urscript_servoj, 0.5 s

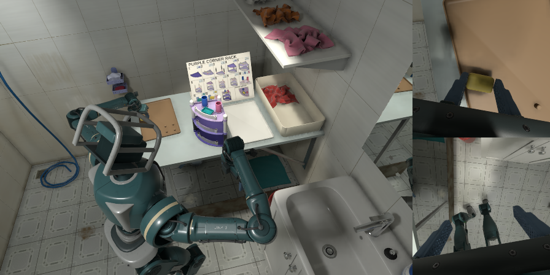R joints 107 52 -84 116 -72 102 -103, 381 -202 227, 0 0 -100, -18 -98 0, 110. L joints 98 98 -108 99 -107 66 46, 382 592 52, 27 21 -94, 64 -77 1, 47. Torso joints 392. Base. Camera -70 -630 1165, 41 54 -74, 75 -66 -6
servoj([1.8598, 0.9115, -1.4738, 2.0302, -1.2619, 1.7807, -1.8055]) # right
rq_move(0) # right
servoj([1.7149, 1.7042, -1.8824, 1.7334, -1.8641, 1.1454, 0.8068]) # left
rq_move(147) # left
set_torso([0.392])
set_base([0.000, 0.000, 0.0000])

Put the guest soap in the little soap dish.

servoj([1.7848, 1.5678, -1.6997, 1.8535, -1.8100, 1.4256, 0.8943]) # left
rq_move(169) # left
set_base([0.000, 0.000, 0.0001])
